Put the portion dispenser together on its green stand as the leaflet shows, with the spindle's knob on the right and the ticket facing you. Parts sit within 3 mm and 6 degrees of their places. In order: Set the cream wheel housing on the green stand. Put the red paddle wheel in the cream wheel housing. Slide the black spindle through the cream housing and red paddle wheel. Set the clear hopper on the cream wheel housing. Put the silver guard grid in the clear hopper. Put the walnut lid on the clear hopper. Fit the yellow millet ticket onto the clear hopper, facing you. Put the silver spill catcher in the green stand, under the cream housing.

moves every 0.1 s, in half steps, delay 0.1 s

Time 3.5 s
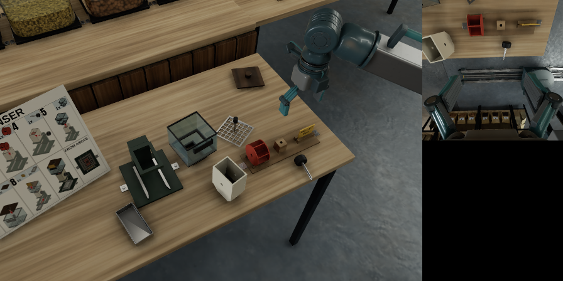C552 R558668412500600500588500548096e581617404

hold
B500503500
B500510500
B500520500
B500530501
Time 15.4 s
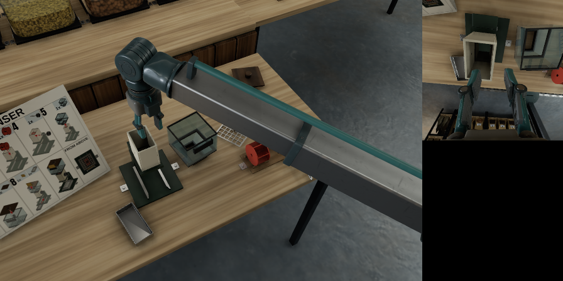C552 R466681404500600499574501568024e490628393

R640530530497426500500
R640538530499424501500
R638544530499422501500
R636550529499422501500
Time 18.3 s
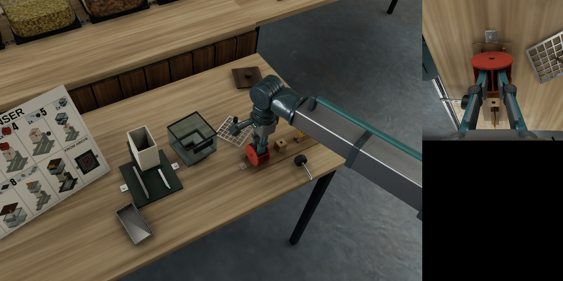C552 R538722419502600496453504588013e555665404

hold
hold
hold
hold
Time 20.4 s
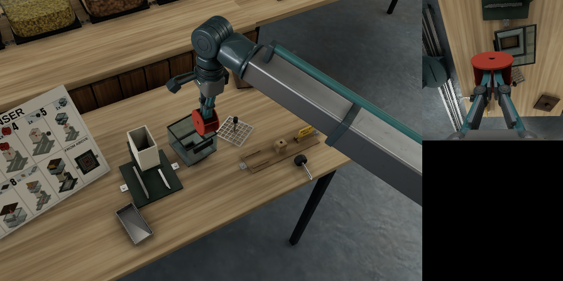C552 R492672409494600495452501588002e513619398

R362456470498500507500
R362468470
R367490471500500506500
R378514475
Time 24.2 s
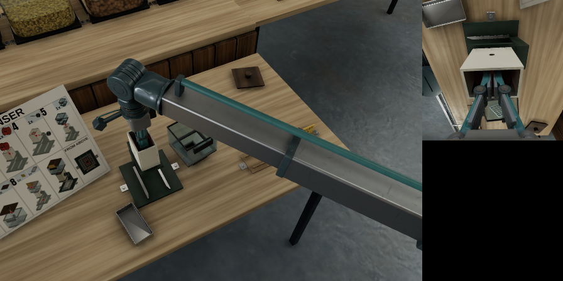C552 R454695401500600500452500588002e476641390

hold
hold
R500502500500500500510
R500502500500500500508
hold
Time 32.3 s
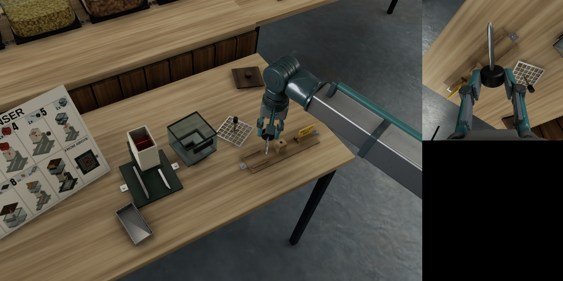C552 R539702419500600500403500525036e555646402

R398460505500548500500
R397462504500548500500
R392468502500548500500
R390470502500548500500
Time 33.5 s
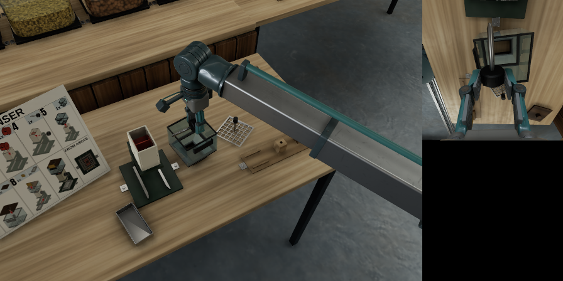C552 R485697417500600500450500586036e504643403

R461524482
hold
R494504497
hold
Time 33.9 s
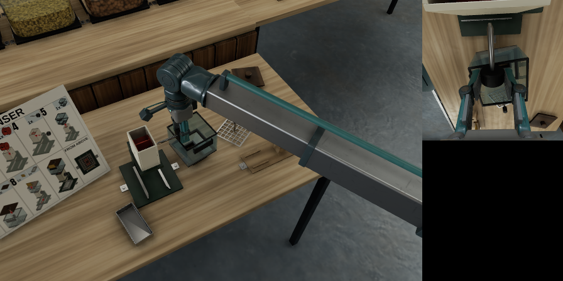C552 R479701415500600500452500588036e500646402

hold
hold
R494500497
R489498494
R485498492501500499500
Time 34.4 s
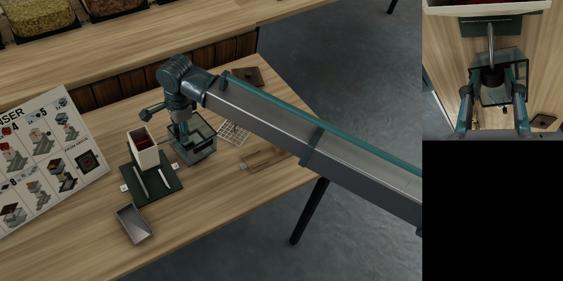C552 R478701414500600500452500588036e499646401

R485498492
R485500492
R488500492
R490500495
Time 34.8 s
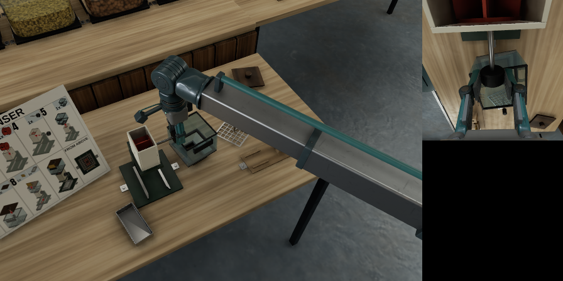C552 R476701413500600501452500588036e497646400

R494500497
hold
hold
hold
R486500491
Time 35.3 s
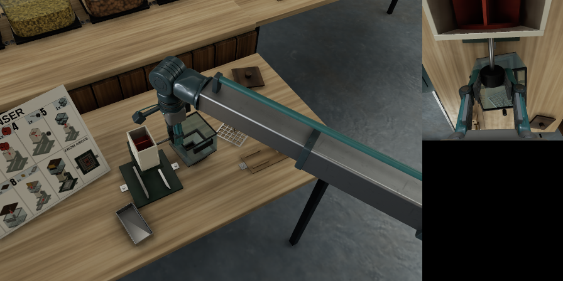C552 R475701413500600500452500588036e496646400

R471500483
R457500477
R453500476
R453500473
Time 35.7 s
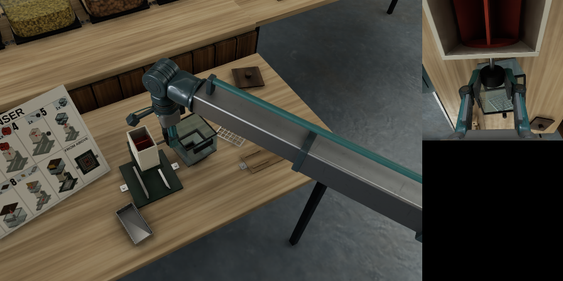C552 R469701410501600501452500588036e491646397

R456500476
R465500480
R475500488
hold
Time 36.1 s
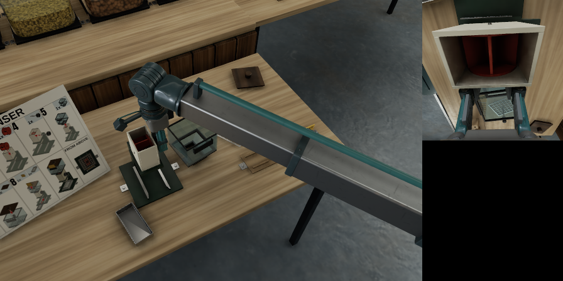C552 R463701406501600501452500588036e485646394

R493500496
hold
hold
R499500499500500500516
hold
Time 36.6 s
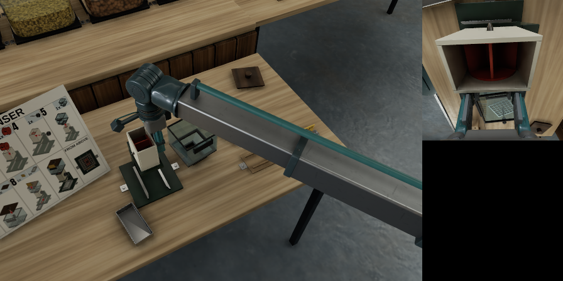C552 R462701406501600501452500588036e484646394

hold
hold
hold
hold
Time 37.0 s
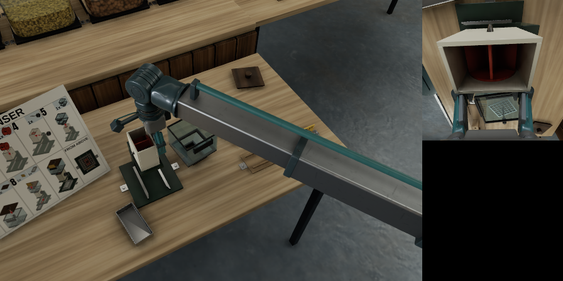C552 R462701406501600501452500588053e484646394

hold
hold
R508478506
R517456509500502500484
R528436515500512500500
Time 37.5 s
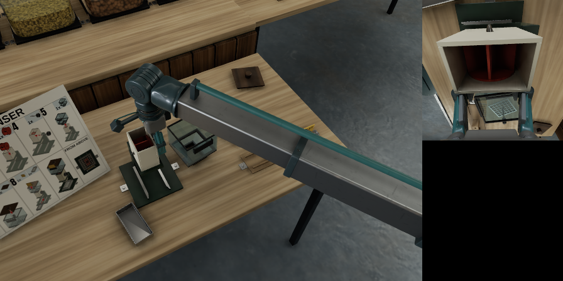C552 R463700406501600501452500588053e485644394

R536432521500528500500
R550444533500550500500
R561462545500570500500
R568478552500582500500
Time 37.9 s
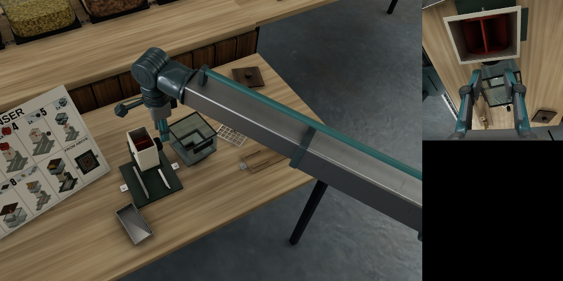C552 R469690410500600501469500595037e492635398

R569490553499586501500
R569502553500588500500
R569510553500588500500
R568516552500588500500
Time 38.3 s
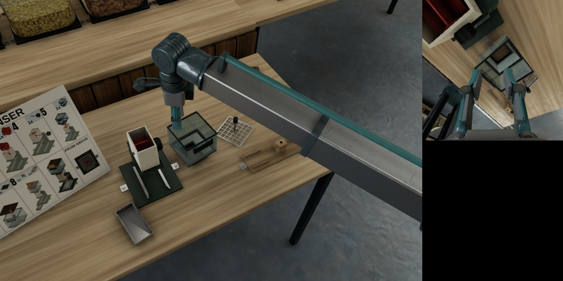C552 R480688419500600500517500599037e502634406

R568522552500590500500
R566532550500590500500
R563542550500586500500
R550552539500566500500
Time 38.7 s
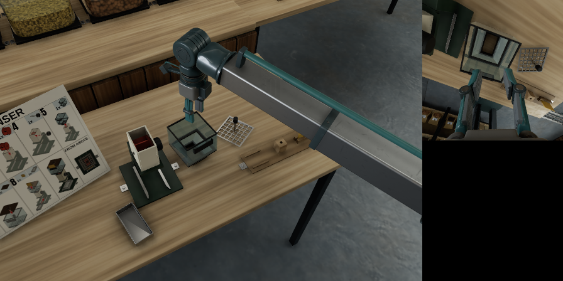C552 R491692427500600500562500578037e512639413

R534556528500544500500
R518544513
R508526506
hold
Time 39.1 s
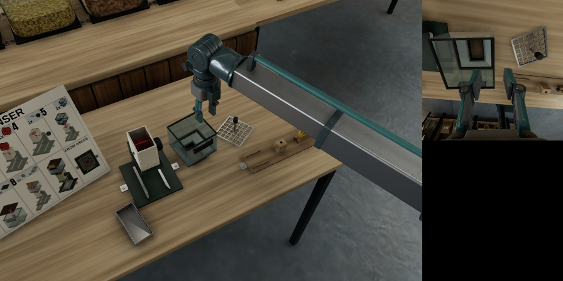C552 R497700431500600500580500560037e517645416

hold
hold
R499514499500500500486
R499528499
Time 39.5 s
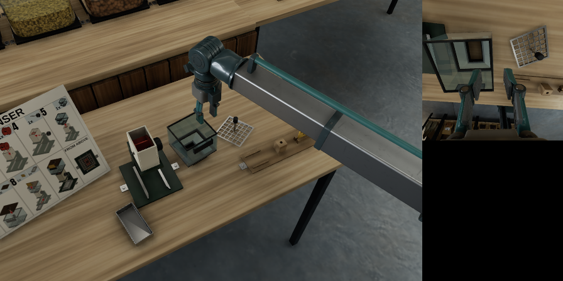C552 R497701432500600500580500560036e517646416

R499542499
R500546500
R500544500
R500540500
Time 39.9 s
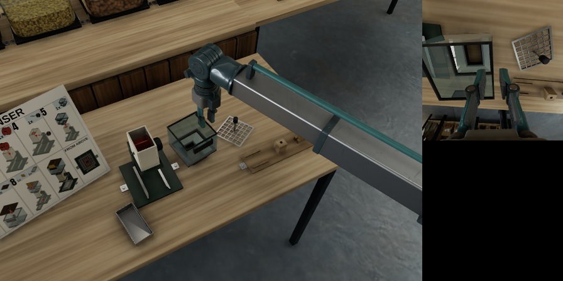C552 R497708431500600500580500560023e517652416

R500532500
R500524500
R500514500
hold
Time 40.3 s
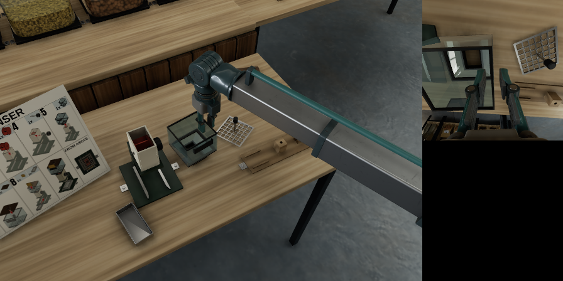C552 R497713431500600500580500560023e517656416

hold
R500500500500500500478
hold
hold
hold
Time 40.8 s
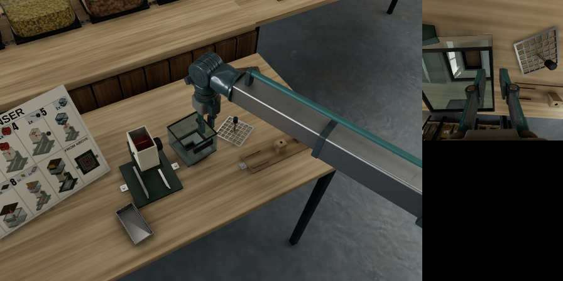C552 R497713431500600500580500560018e517656416

hold
hold
hold
hold
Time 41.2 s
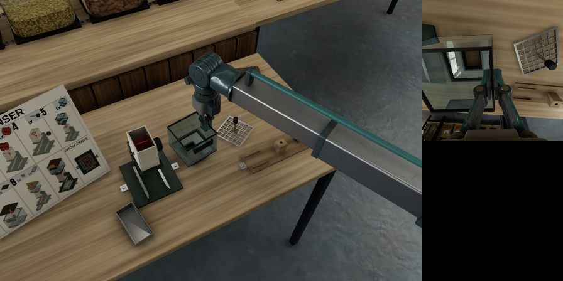C552 R497713431500600500580500560003e517656416

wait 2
R500474500
R500444500501502499500
R499404499503504500500
R496378496504506499500
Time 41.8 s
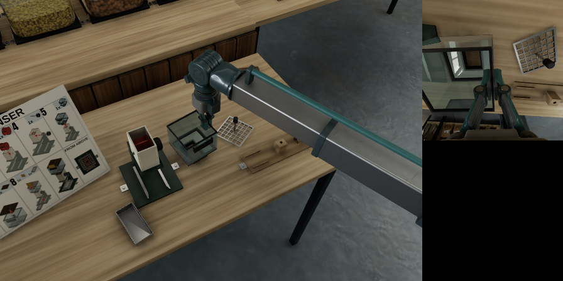C552 R497708432501600500580499560003e516650416

R492362494504506499500
R488356490504506499500
R481356485504506499500
R474356478504508499500
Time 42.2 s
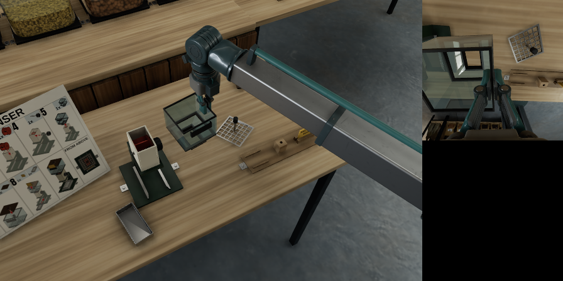C552 R496686431501600503582497557003e514630413

R464362470506508497500
R456366465506508497500
R442378456504508496500
R428392444504508499500
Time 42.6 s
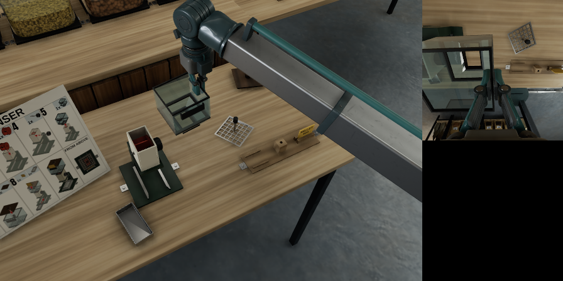C552 R490663426503600506585494553003e507610407

R412416432504508499500
R402446422504506499500
R397486419504506499500
R404522423503504497500
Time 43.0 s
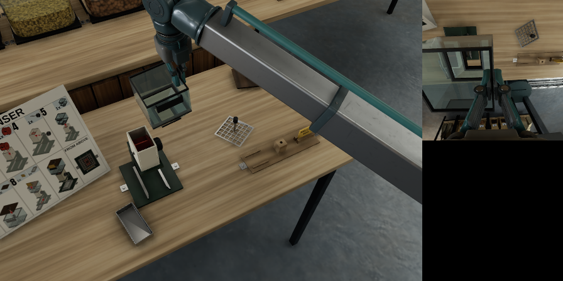C552 R476650415505600509587492549003e492600396

R430550442
R457558466
R484544485
R495526494
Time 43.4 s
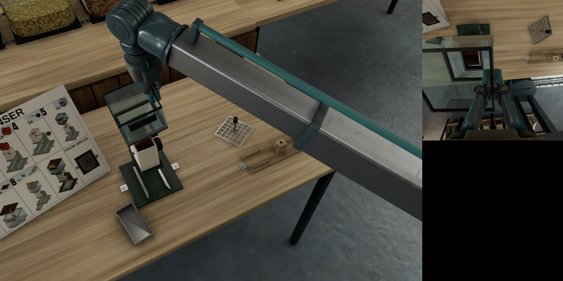C552 R464658406506599510587490548003e482608389

hold
hold
R500498500
hold
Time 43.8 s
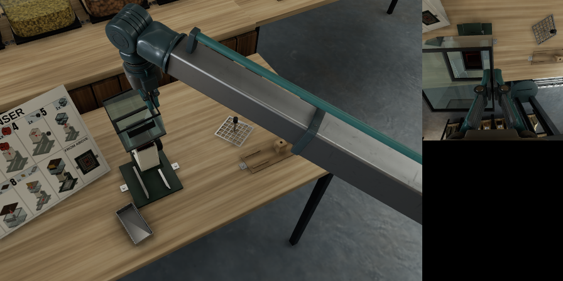C552 R464660405506599510587490548003e482609389

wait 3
R501498501
hold
hold
R500504500500500503500
R500508500498500504500
R501512499
R500510497
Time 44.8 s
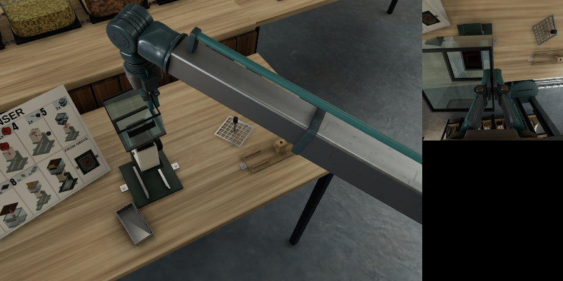C552 R464660405505599509587491548003e483610389

R499506496
R497504494
R500508500494500503500
R505514509488500508500
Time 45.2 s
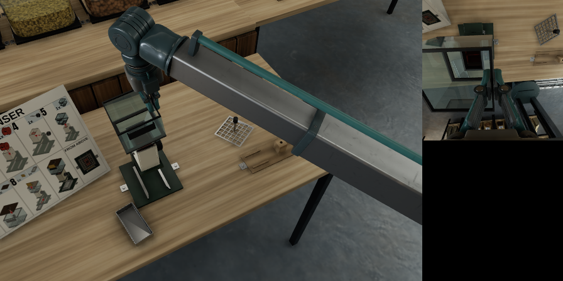C552 R464662405504600509587492548003e483611389

R509520516484500509500
R512520519484500509500
R508514512487500507500
hold
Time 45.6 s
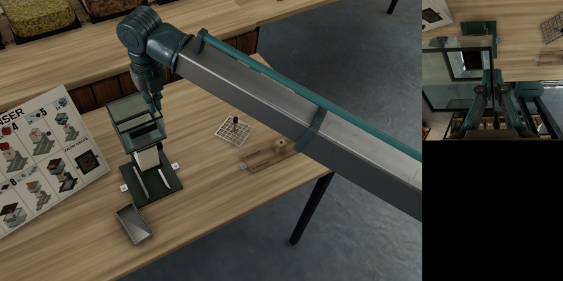C552 R465665407500600501588500548003e487613396

hold
hold
R501500501
hold
hold
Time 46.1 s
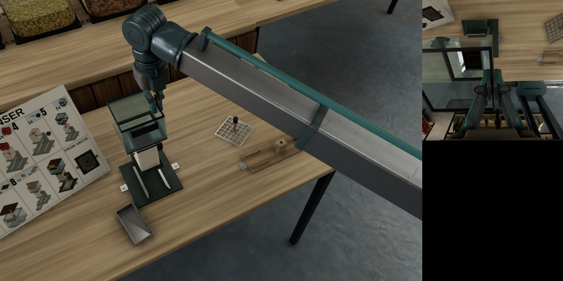C552 R465665407499600499588502548002e488614396

hold
R500502500
hold
hold
R500504500501500499516
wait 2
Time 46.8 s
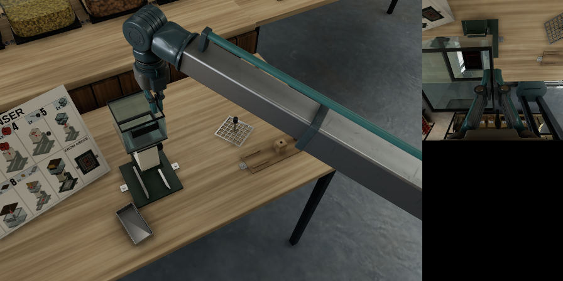C552 R466666407499600499588501548010e488614396

hold
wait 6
R500498500
hold
hold
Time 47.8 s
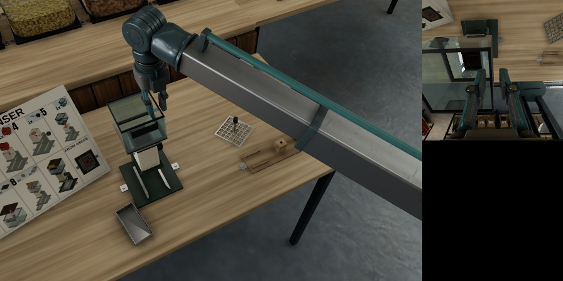C552 R466666407499600499588501548022e487614396

hold
R500476500
R500452500
R504428502
R512422508
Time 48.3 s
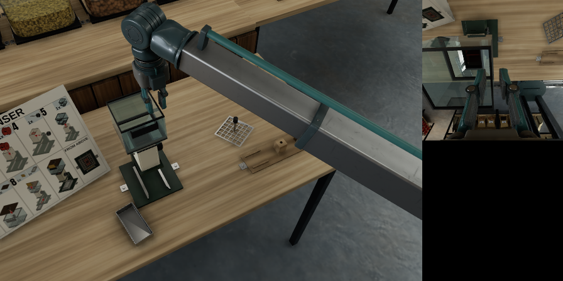C552 R466661407499600499588501548022e487609396

R536444527
R562476546500502500524
R584518564
R592546570
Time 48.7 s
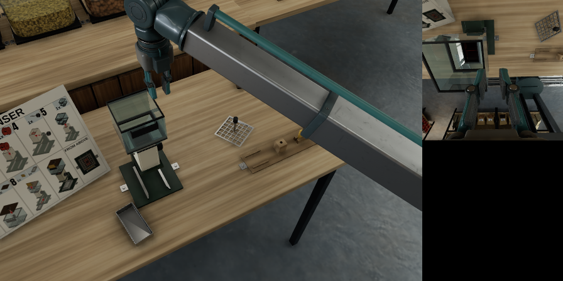C552 R472653412499600499588501548026e495603401

R595568570
R594578568
R591586568
R588588565
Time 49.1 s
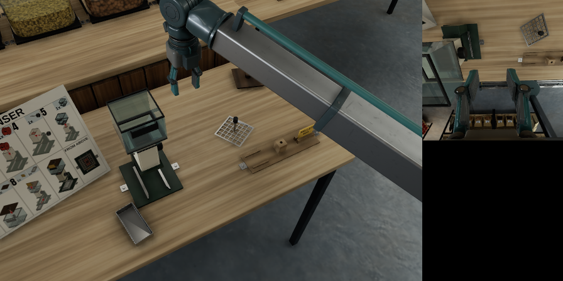C552 R487664423499600499588501547046e510614411

R587592564501502499500
R586596562
R581598561
R579602558
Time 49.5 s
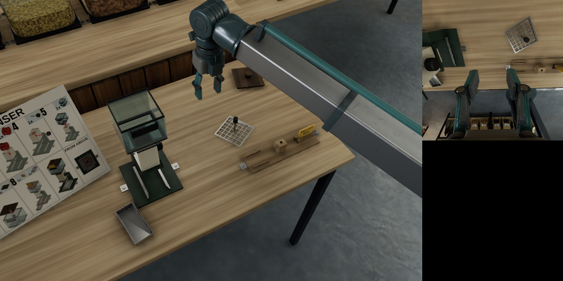C552 R502679434499600500588501547046e523628420

R574604556
R572608553
R566614550
R559616543501502499500
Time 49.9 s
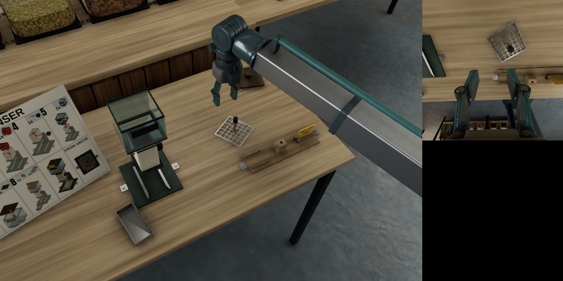C552 R514696443499600500588501547046e533644427

R543608531
R526592519
R511560509
hold
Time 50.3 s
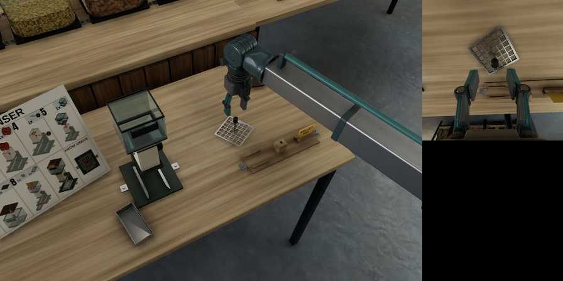C552 R520713448500600500589500546046e538658431

hold
hold
hold
R501514499500500500486
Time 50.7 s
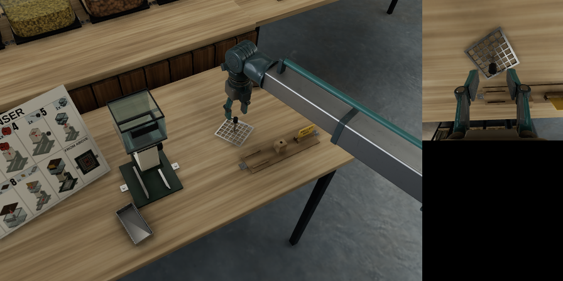C552 R521716449500600500589500546046e538659431

R503528497
R503540497
R501542499
R500536500
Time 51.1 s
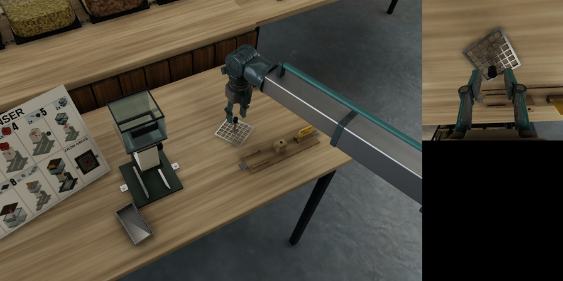C552 R521721448500600500589500546032e539664430

R500526500
hold
hold
R500502500
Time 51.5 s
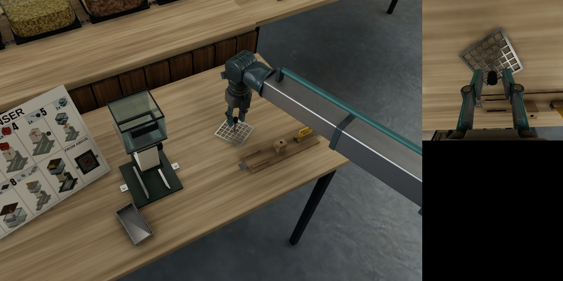C552 R521724448500600500589500546032e539667430

R500502500500500500468
hold
R500500500
hold
hold
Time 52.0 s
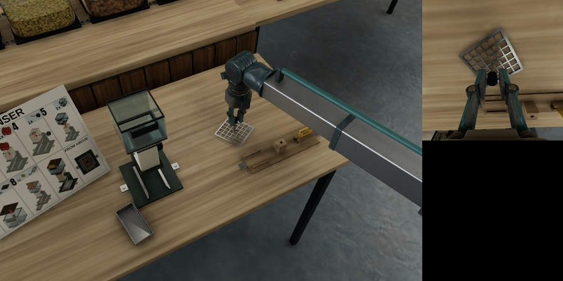C552 R521725448500600500589500546016e539667430

hold
hold
hold
R499474499
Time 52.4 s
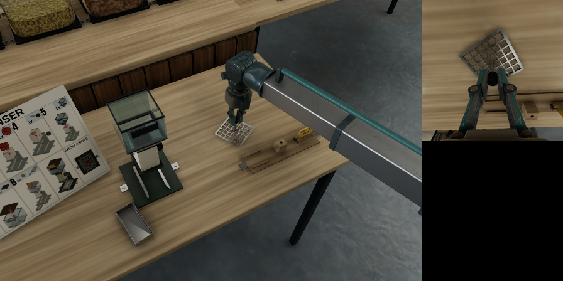C552 R521725448500600500589500546015e539667430

R496446498500502500500
R486412491500506500500
R477388484500510500500
R465374475501514499500
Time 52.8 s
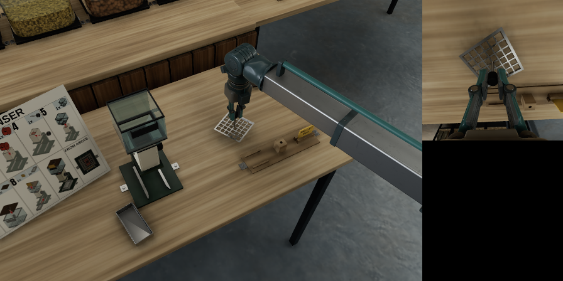C552 R519713447500600500590500544015e537657429

R459368470503516500500
R453370467503516500500
R452370466503516500500
R449372463503516500500
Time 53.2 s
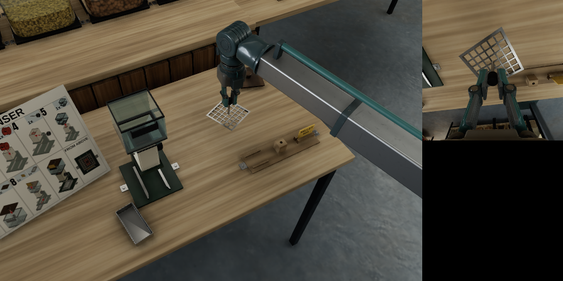C552 R512692442500600502594499535015e531638425

R446374460503516500500
R443376460503518500500
R441378457501518499500
R436380455500518500500
